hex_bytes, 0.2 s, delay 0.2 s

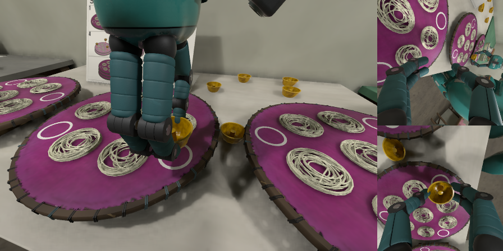R -20 100 123, 0 100 0, -26 0 -97, 39, tips 0 -28 145, 12 27 146, -12 28 146. L -439 52 214, 71 71 1, 71 -71 -1, 45, tips 0 31 146, 12 -30 147, -12 -30 147. Base. Head 0 38. Camera 973, 0 62 79, 100 0 0

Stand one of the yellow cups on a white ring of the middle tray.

8118058A7800800800D01800800800800800800800800800800800800800800800A41800800800800800800800800800800800800800800
